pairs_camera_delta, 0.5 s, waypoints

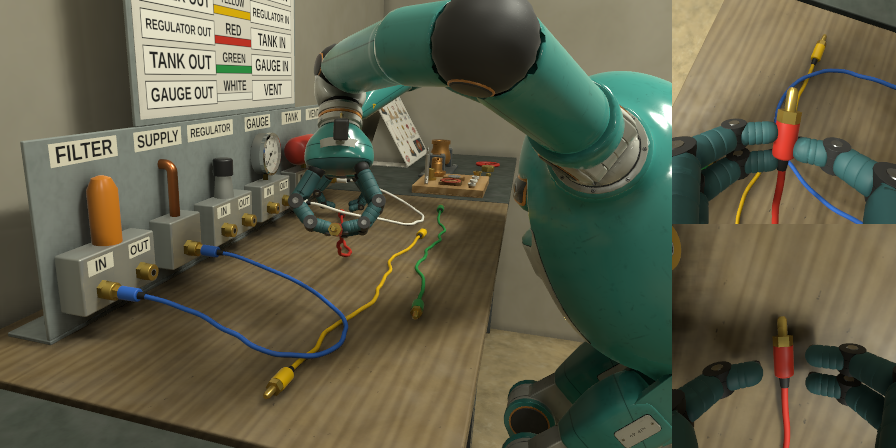R 14 -34 1296, -2 87 49, 100 1 1, 30, tips 0 -24 130, 12 23 131, -12 23 131. L 2 15 700, -2 97 -24, -100 -2 3, 8, tips 0 14 129, 12 -12 131, -12 -10 130. Base. Camera 325, 1 -97 -26

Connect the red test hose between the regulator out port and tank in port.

R: position x=+0 y=+19 z=+5 rotation rx=-0.1 ry=+0.0 rz=+0.0 grip=+1 thumb thumb_x=+0 thumb_y=-1 thumb_z=+0 index index_x=+0 index_y=+1 index_z=+0 middle middle_x=+0 middle_y=+1 middle_z=+0 | L: position x=-1 y=+0 z=+0 grip=-8 thumb thumb_x=+0 thumb_y=-16 thumb_z=-10 index index_x=+0 index_y=+15 index_z=-8 middle middle_x=+0 middle_y=+13 middle_z=-7 | base forward=+0 left=+0 turn_left=+0.0
